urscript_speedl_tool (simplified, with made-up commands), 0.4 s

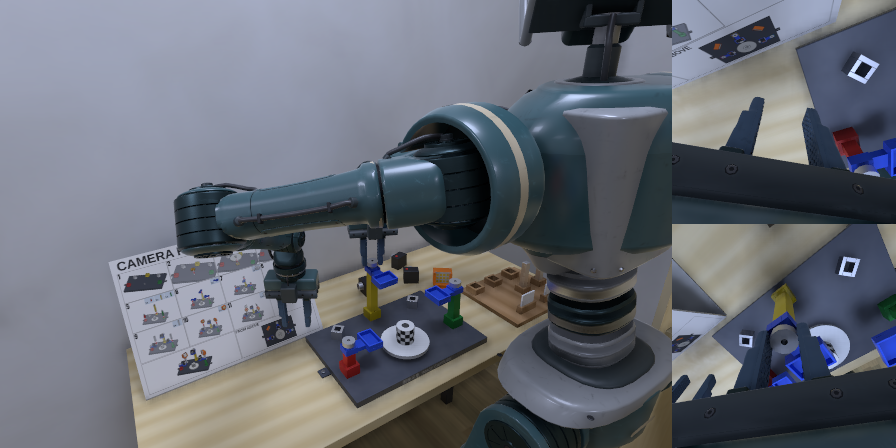R 59 477 863, -2 100 3, 100 2 9, 27. L -121 560 751, 0 100 1, 100 0 -8, 41. Base. Camera 662, -2 40 92, 100 6 0

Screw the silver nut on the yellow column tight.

right: speedl(in_tool([0.001, -0.001, -0.001, -0.01, 0.00, 2.16]), a=5)
right: rq_move(207)
left: speedl(in_tool([0.000, 0.000, 0.000, 0.00, 0.00, 0.00]), a=5)
left: rq_move(161)
set_base([0.000, 0.000, 0.000])
